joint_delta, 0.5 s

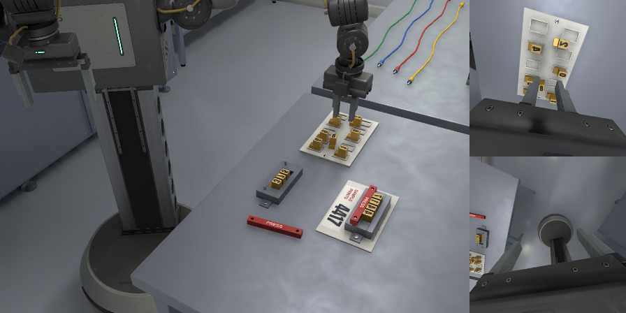R joints 143 -5 -116 90 -58 53 -172, 456 17 318, 0 0 -100, 0 -100 0, 110. L joints 20 120 -51 117 -53 13 68, 229 635 85, 0 0 -100, 57 82 0, 31. Torso joints 706. Camera 1259 333 779, -79 1 -62, 5 100 -5

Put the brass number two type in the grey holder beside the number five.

R500500499500500500499500 L543513351418568522381500
